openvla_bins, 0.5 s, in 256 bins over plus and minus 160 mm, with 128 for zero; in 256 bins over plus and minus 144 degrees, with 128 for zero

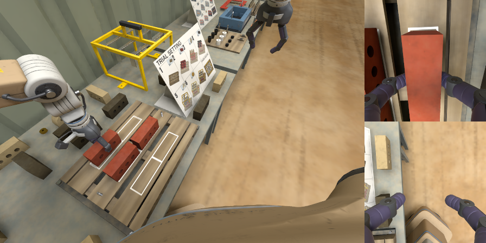R 287 -264 551, 18 42 89, 85 39 -36, 53, tips 0 -35 146, 0 35 147. L -296 88 566, 0 60 80, -89 -37 28, 33, tips 0 24 145, 0 -26 146. Base. Camera 610, 0 -60 -80

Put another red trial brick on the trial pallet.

128 128 128 128 128 128 106 128 128 128 128 128 128 128 131 131 128 128 128 88 128 159 140 128 87 147 128 128 128
